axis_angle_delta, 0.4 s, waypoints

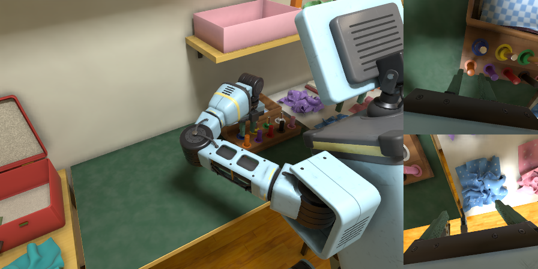R 396 -271 168, 1 0 -100, -1 -100 0, 107. L 518 128 113, 2 0 -100, -1 -100 0, 34. Base. Camera -148 611 762, 72 -31 -63, -44 -89 -7

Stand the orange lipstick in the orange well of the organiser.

right position: 0.0 0.0 0.0
left position: -2.4 3.1 1.3; rotation: -0.05 -0.97 0.26 0.7; gripper: 4.6
base: 0.0 0.0 0.0
